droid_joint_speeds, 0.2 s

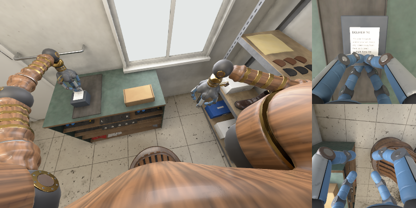R joints 92 82 -103 139 74 -87 -87, 413 -401 204, 0 0 -100, -72 70 0, 60, tips 0 -40 179, 39 0 179, 0 40 179, -40 0 179. L joints 40 76 -90 42 81 -91 -43, 792 510 115, -21 0 -98, -69 71 15, 2, tips 0 12 179, 12 0 179, 1 -10 179, -10 1 179. Torso joints 370. Base. Camera 102 -15 838, 48 -11 -87, -22 -98 0

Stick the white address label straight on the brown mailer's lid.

[0.00, 0.00, 0.00, 0.00, 0.00, 0.00, 0.00, 0.69, 0.000, 0.000, 0.000, 0.000, 0.000, 0.000, 0.000, 0.000, 0.000, 0.000, 0.000, 0.000, 0.19, 0.05, 0.02, 0.38, -0.02, -0.12, 0.14, 1.00, 0.000, 0.000, 0.000, 0.000, 0.000, 0.000, 0.000, 0.000, 0.000, 0.000, 0.000, 0.000, 0.000, 0.000, 0.000, 0.00]
